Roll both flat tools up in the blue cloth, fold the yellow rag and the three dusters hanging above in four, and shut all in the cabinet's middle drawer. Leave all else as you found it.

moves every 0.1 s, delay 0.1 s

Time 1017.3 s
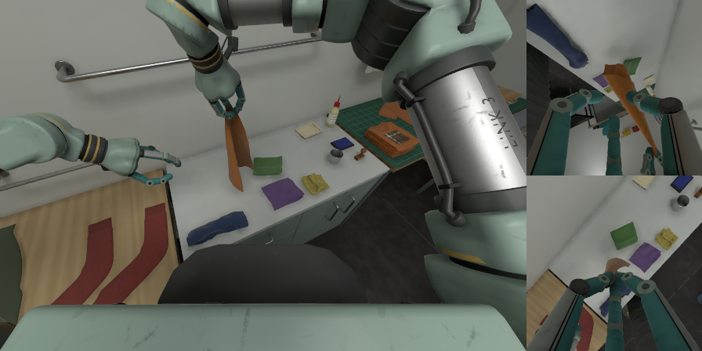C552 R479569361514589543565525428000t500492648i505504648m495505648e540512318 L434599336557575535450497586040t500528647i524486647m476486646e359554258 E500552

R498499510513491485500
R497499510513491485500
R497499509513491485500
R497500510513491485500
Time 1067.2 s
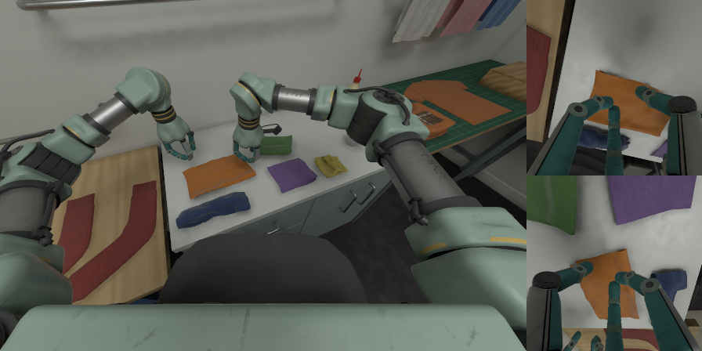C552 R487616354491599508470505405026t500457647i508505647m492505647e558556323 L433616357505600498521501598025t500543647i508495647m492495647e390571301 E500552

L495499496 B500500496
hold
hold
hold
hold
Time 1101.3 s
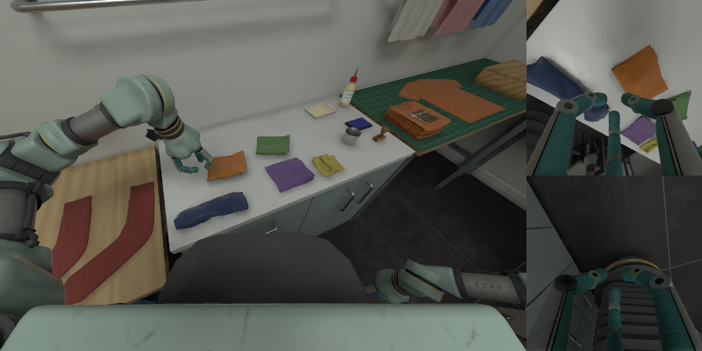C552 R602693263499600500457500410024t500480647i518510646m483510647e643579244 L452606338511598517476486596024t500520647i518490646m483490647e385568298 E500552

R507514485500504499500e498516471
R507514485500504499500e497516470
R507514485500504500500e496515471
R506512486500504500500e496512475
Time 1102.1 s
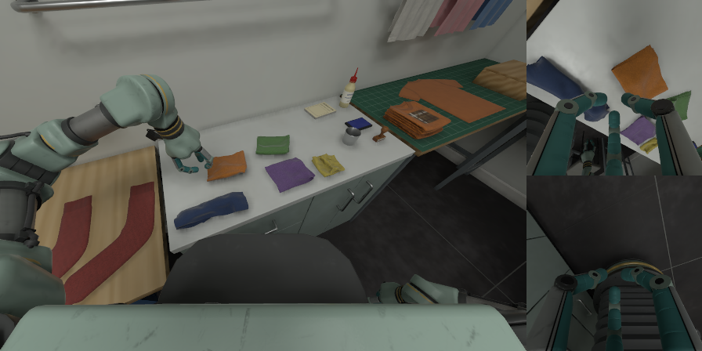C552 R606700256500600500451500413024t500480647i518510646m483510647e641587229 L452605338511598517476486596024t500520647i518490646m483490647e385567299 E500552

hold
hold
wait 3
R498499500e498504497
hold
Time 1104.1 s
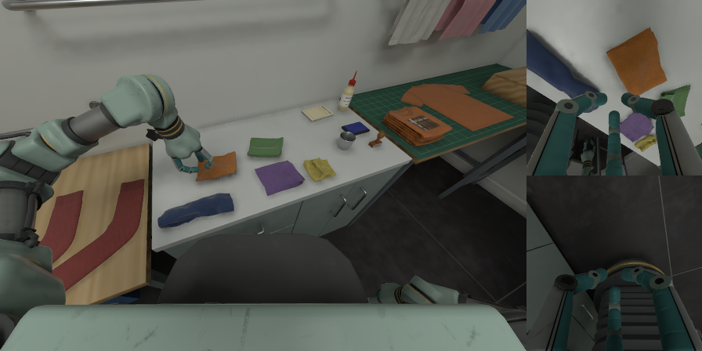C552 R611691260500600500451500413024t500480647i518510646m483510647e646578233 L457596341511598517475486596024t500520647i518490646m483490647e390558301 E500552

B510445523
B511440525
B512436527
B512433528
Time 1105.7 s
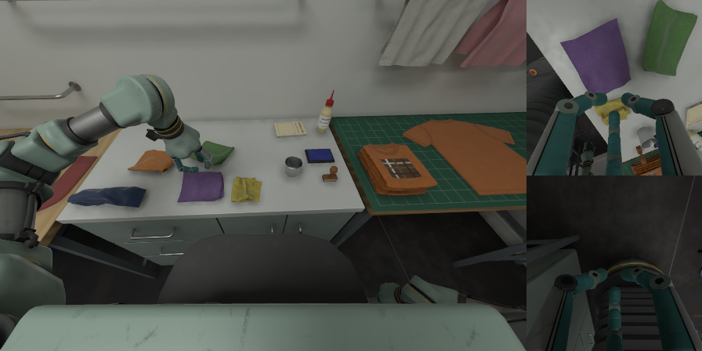C552 R610697261500600500452500412024t500480647i518510646m483510647e646584234 L456602341511598518474486596024t500520647i518490646m483490647e388564300 E500552

B509450521
B508455519
B507461517
B506467514
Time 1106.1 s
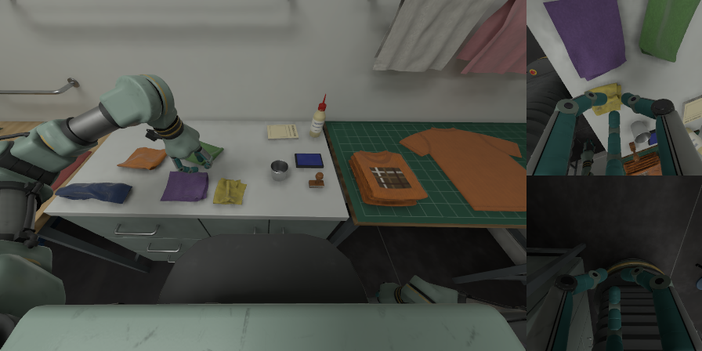C551 R608695262500600500452500412024t500480647i518510646m483510647e643581235 L453600342511598518474486595024t500520647i518490646m483490647e386562300 E500552

B505473511
B503479509
B502486506
B501493503
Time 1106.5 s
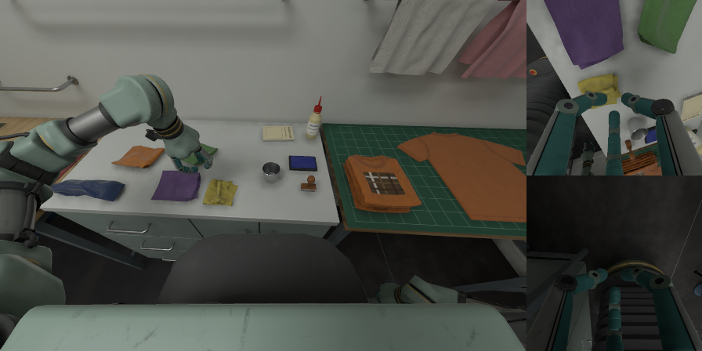C552 R605696263500600500451500413024t500480647i518510646m483510647e640583236 L451601344511598517475486596024t500520647i518490646m483490647e383563303 E500552

hold
hold
hold
hold
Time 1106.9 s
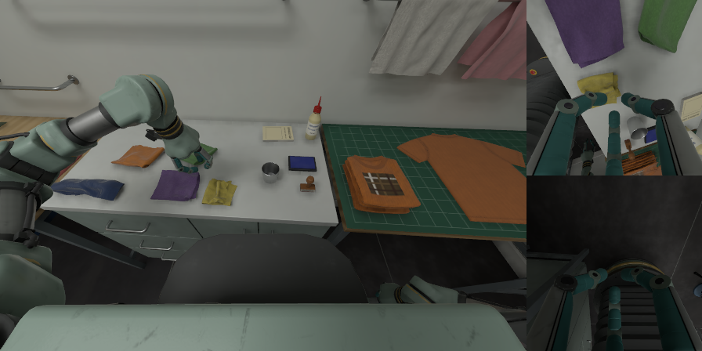C552 R604696263500600500451500413024t500480647i518510646m483510647e639583235 L450601344511598517475486596024t500520647i518490646m483490647e383563304 E500552

hold
hold
hold
hold
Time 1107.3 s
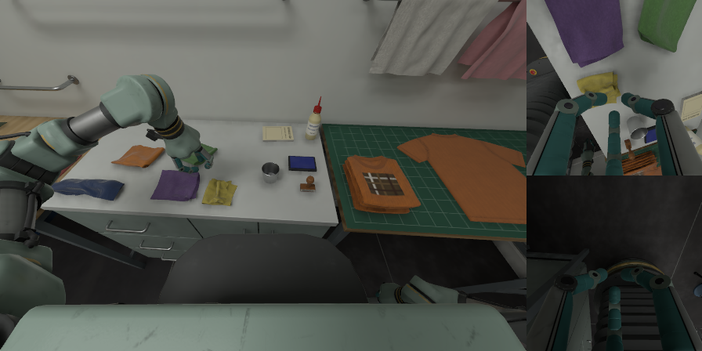C552 R604696263500600500451500413024t500480647i518510646m483510647e639583235 L451601344511598517475486596024t500520647i518490646m483490647e383563304 E500552

L495499498t500505500i504498501m495497500
L490499497499500501500
L482499495i503498500
L475499493498500502500t500501500
L466499491497501502500
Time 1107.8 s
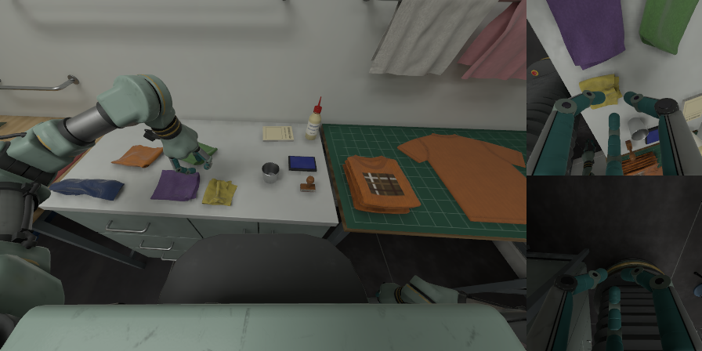C552 R604696263500600500451500413024t500480647i518510646m483510647e639583235 L449601344511598517475486596033t500525647i521488647m479488647e382563303 E500552

L460499488496501503500
L455498486496501503500
L452498484496501503500
L452498483496501504500
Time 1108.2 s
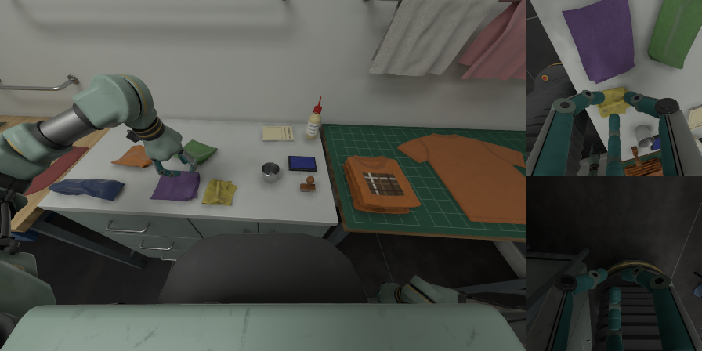C552 R604696263500600500451500413024t500480647i518510646m483510647e639583235 L435601340508599512477490597034t500525647i522488646m478487647e373561293 E500552

L452499481495501504500
L454499480495501504500
L455499479495501504500
L457500477497501504500
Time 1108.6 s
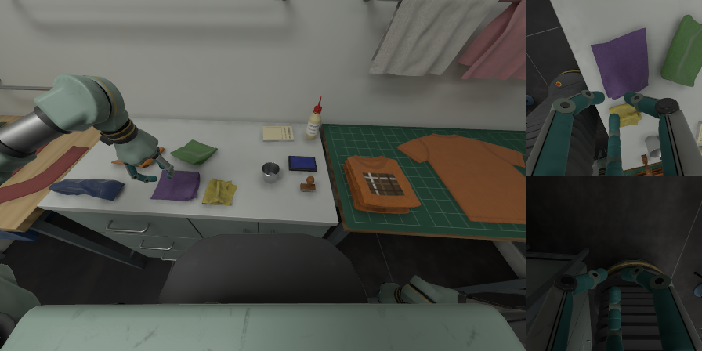C552 R604696263500600500451500413024t500480647i518510646m483510647e640583235 L420601334504600507478494597034t500525647i522488646m478487647e366558282 E500552

L458501475498501503500
L458503471501502502500
L457506468502502502500
L456510464504503502500
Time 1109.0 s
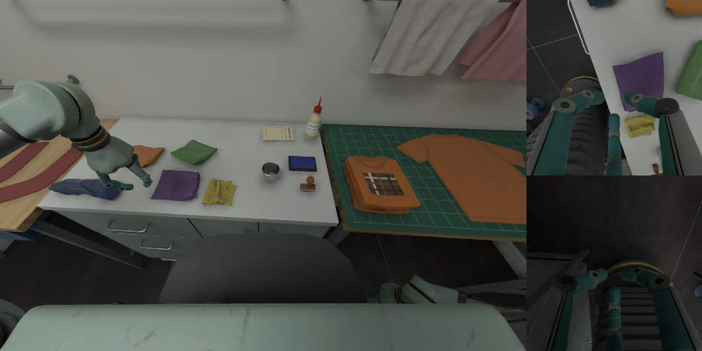C552 R604696263500600500451500413024t500480647i518510646m483510647e640583235 L406602326501600505480495598034t500525647i522488646m478487647e359557268 E500552

L456514461504502502500
L458517460505503502500
L460520459505503501500
L463522461505503501500
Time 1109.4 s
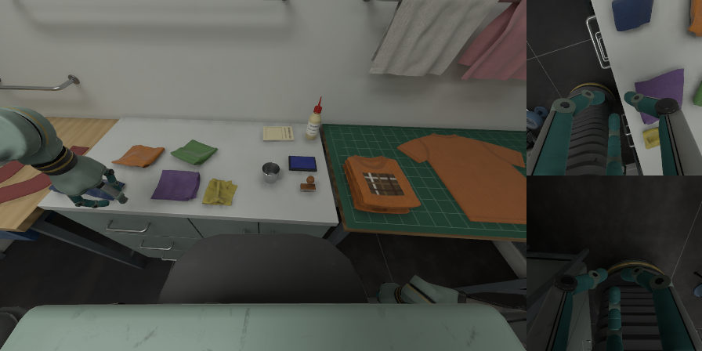C552 R604696263500600500451500413024t500480647i518510646m483510647e640583235 L392607314499600510483490598034t500525647i522488646m478487647e354551246 E500552

L466524463505502501500
L471526468504502502500
L476528473505502502500
L482529480508502502500
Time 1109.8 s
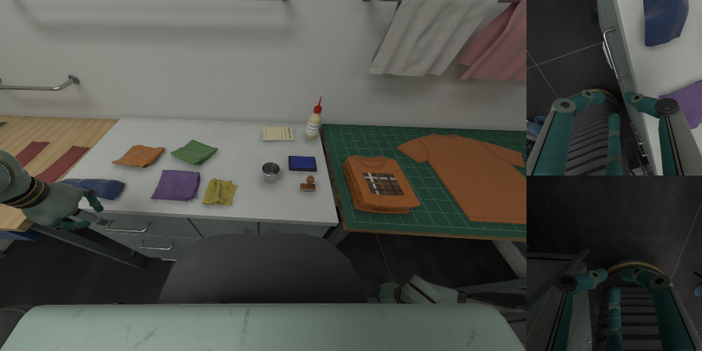C552 R604696263500600500451500413024t500480647i518510646m483510647e640583236 L381615303498599515485485598034t500525647i522488646m478487647e355543229 E500552

L487531484512502502500
L491533488517502502500
L494536490520502502500
L496537491522501502500
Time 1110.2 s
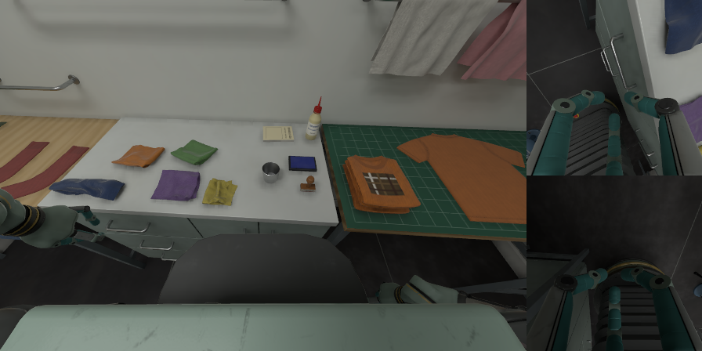C552 R604696263500600500451500413024t500480647i518510646m483510647e640583236 L377625298496597525488475596034t500525647i522488646m478487647e356540223 E500552

L497538492521501502500e502513481
L498539493520501501500e502524485
L498539494519502502500
L499539494518502502500
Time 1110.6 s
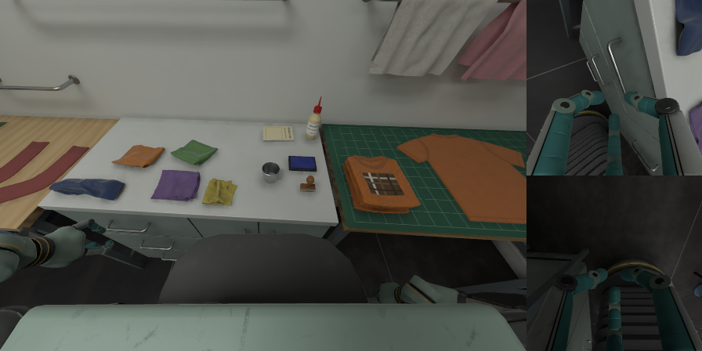C552 R604696263500600500451500413024t500480647i518510646m483510647e640583236 L375639297494587549489451586034t500525647i522488646m478487647e357546216 E500552

L501533495514502501500
L501527495511501501500e503528491
L500522496508501501500e502521497
L499520496507500502500e497509513
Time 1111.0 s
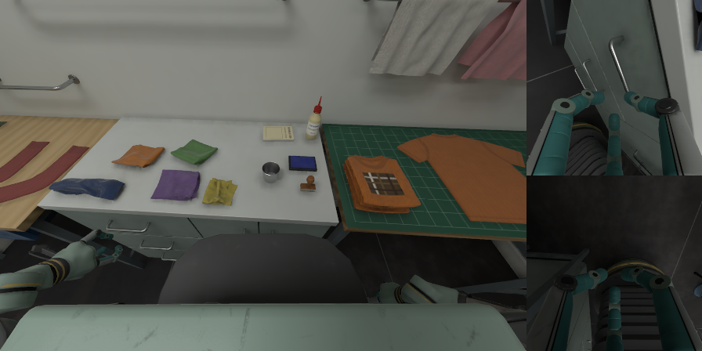C552 R604696263500600500451500413024t500480647i518510646m483510647e640583236 L375648296494579561491438578034t500525647i522488646m478487647e358554213 E500552

L497520497507500502500e492499533
L499521497507501502500e488493553
L501521499508501501500e489496559
L503518500508501500500e493504553
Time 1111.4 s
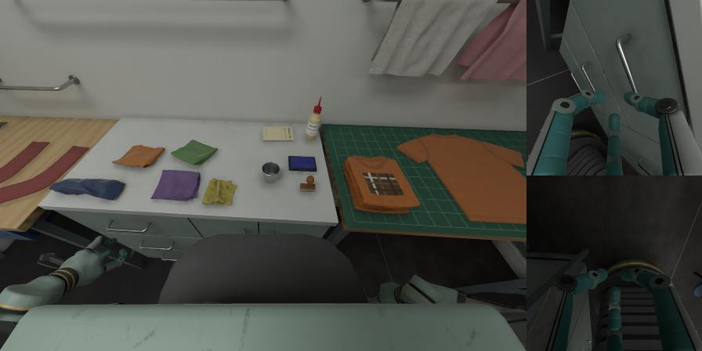C552 R604696263500600500451500413024t500480647i518510646m483510647e640583236 L374656296492573568494431572034t500525647i522488646m478487647e355555225 E500552

L503514500507501499500e497508541
L502509499505500499500e499507526
hold
hold
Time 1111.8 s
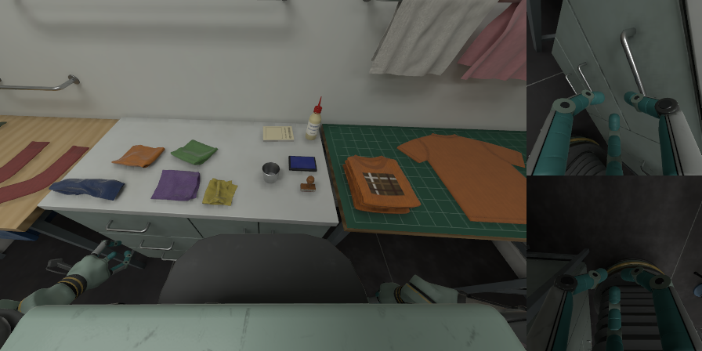C552 R604696263500600500451500413024t500480647i518510646m483510647e640583236 L375660295494567574494426567034t500525647i522488646m478487647e354557236 E500552

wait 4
L500499500
hold
hold
R500500499 L500500500
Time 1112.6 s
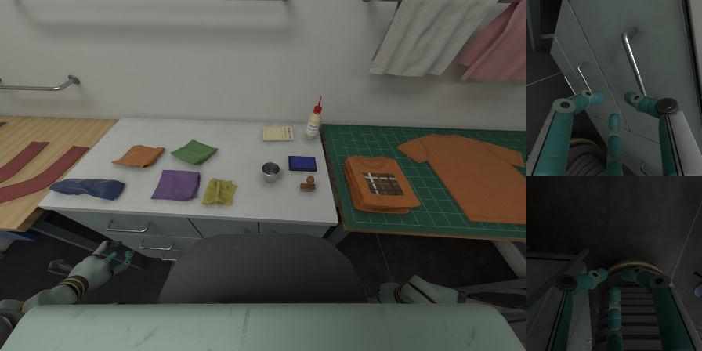C552 R604696263500600500451500413024t500480647i518510646m483510647e640583236 L375661296493567574494426567034t500525647i522488646m478487647e354557236 E500552

R500503499e500504500 L500503500e500504501
R500509499e500510500 L500509500e500510500
R500517500e500517500 L500516499e500518499
R500523500e500524500 L500523499e500524501
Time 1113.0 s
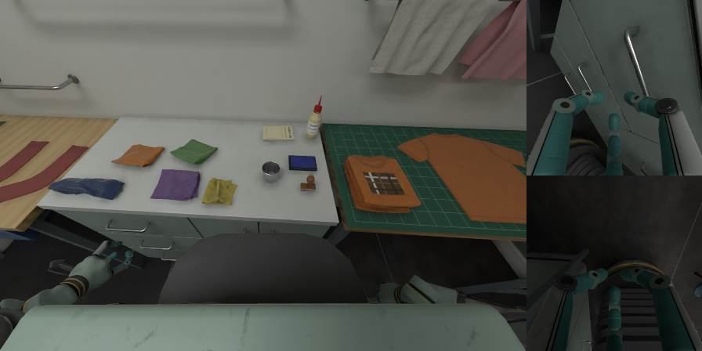C552 R604698263500600500451500413024t500480647i518510646m483510647e640585236 L375663296493567574494426567034t500525647i522488646m478487647e354559237 E500552

R500529500e499530500 L500529499e500529506
R500532499e498532499 L500532499e500531508
R501530499e499531499 L500530500e500530505
R500528499e500529500 L500527499e500529501
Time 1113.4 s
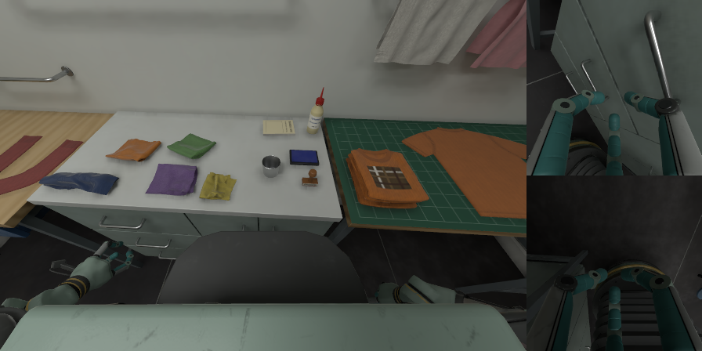C552 R603701261500600500449500414024t500480647i518510646m483510647e637588232 L374665297495567574495426567034t500525647i522488646m478487647e353561241 E500552

R500526499e500527500 L500526499e500528499
R500527500e500528500 L500527499e500528500
R500527500e500528500 L500527500e500528501
R500526500e500527500 L500526500e500527499
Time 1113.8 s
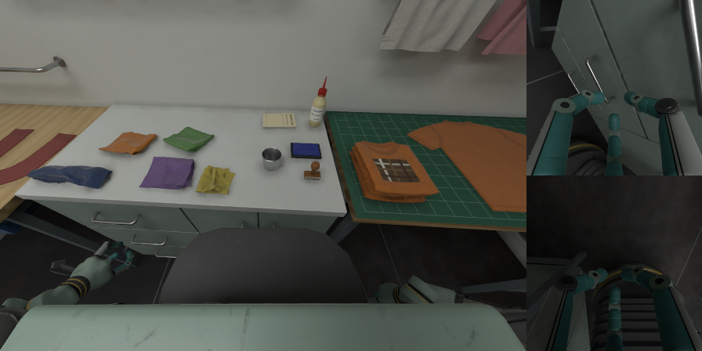C551 R604701258500600500451500413024t500480647i518510646m483510647e639588230 L374666292494567574494426567034t500525647i522488646m478487647e354561235 E500552

R500526499e500527500 L500526499e500527499
R500526499e500527500 L500526499e500527499
R500527499e500527500 L500526499e500528500
R500526500e500527501 L500526500e500527500
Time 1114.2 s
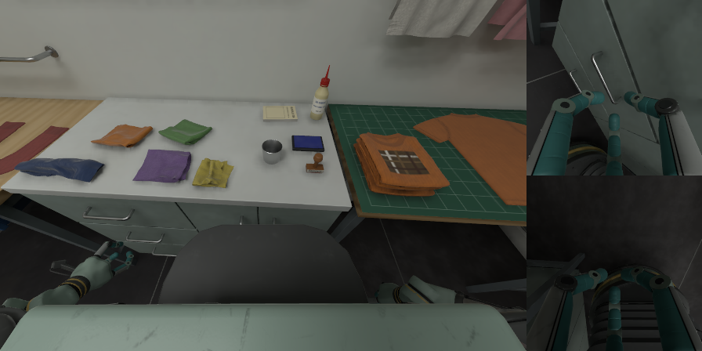C553 R608698253500600500450500414024t500480647i518510646m483510647e643585225 L379662289494567574494426567034t500525647i522488646m478487647e358558233 E500552

R500527500e500528500 L500526499e500528500
R500526500e500527500 L500526499e500528500
R500526499e500527500 L500526499e500527500
R500525499e500526500 L501525499e500527499
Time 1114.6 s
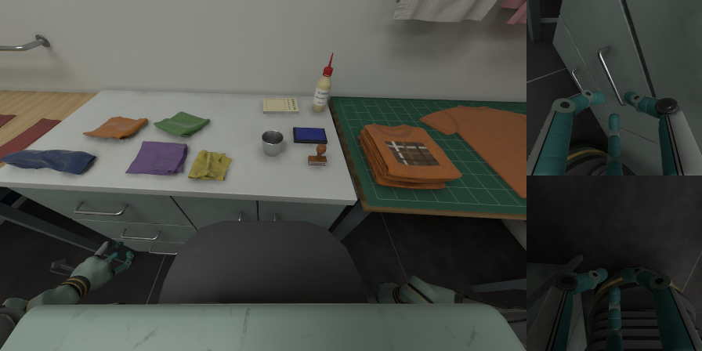C552 R605699260500600500450500413024t500480647i518510646m483510647e639586232 L375663295494567574494426567034t500525647i522488646m478487647e355559238 E500552

R500524499e501525501 L501524499e500526496
R501520500e502522501 L500519500e500523490
R501514500e502515501 L500513499e500517491
Le500509494
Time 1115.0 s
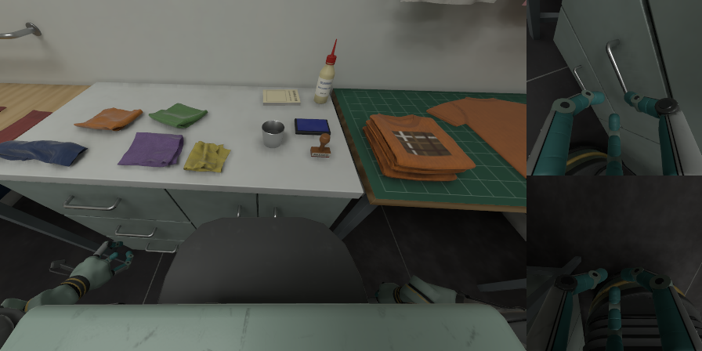C551 R603702259500600500450500413024t500480647i518510646m483510647e638589231 L374666293494567574494426567034t500525647i522488646m478487647e353562234 E500552

hold
hold
L499502504503500501500
L498504508505500501500
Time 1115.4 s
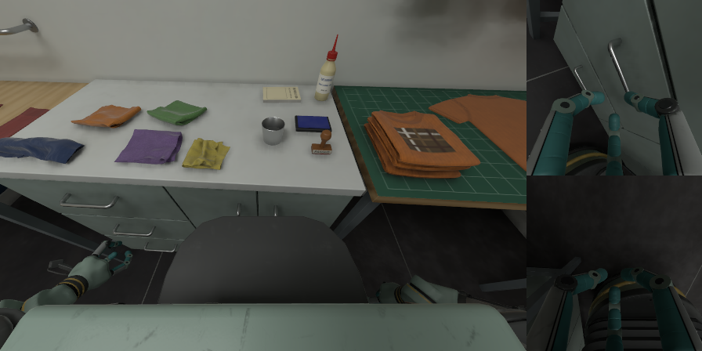C553 R606699259500600500451500413024t500480647i518510646m483510647e641586231 L376663291493567574494425566034t500525647i522488646m478487647e356560232 E500552

L498507513508500501500
L497509516510500501500e504520531
L498510518512500501500e505524531
L498511519512500502500e506526527
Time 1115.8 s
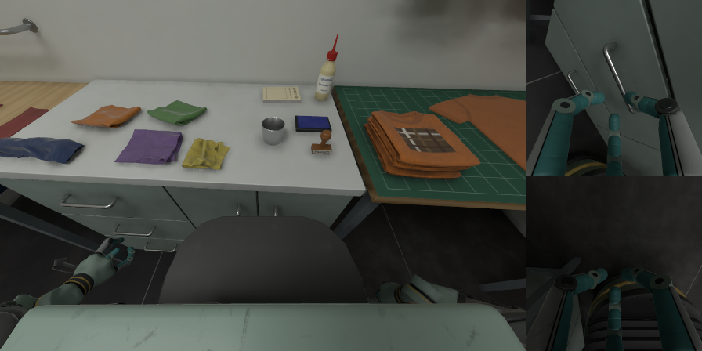C553 R606699259500600500451500413024t500480647i518510646m483510647e641586231 L375666295492560579494420560034t500525647i522488646m478487647e356563239 E500552

L498511520510500501500e507526522
L498512521508500501500e507524518
L498512522e506520512
L498512521e505517509
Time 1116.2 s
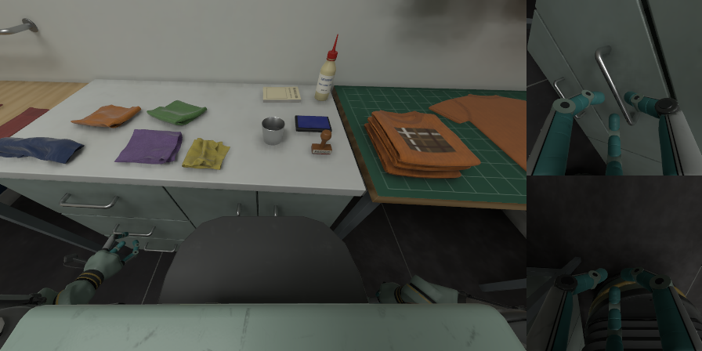C551 R606695261500600500451500413024t500480647i518510646m483510647e641582233 L375666305492550586495414550034t500525647i522488646m478487647e359569250 E500552

L499510519e504512506
L499508515e503509505
hold
L499502504
